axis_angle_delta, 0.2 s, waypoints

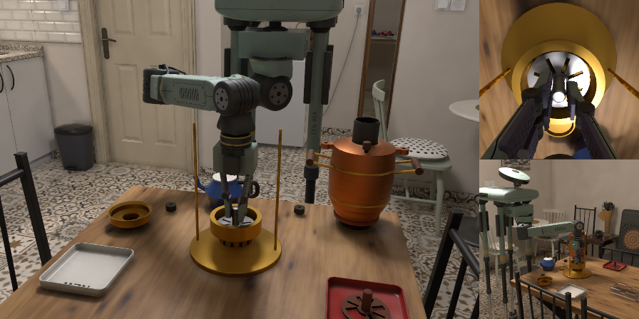R 733 20 99, 0 0 -100, 2 -100 0, 17. Base. Camera 1523 215 522, -91 -22 -35, -23 97 1

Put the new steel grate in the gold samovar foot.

position: 0.0 0.0 0.0; gripper: 4.0
base: 0.0 0.0 0.0
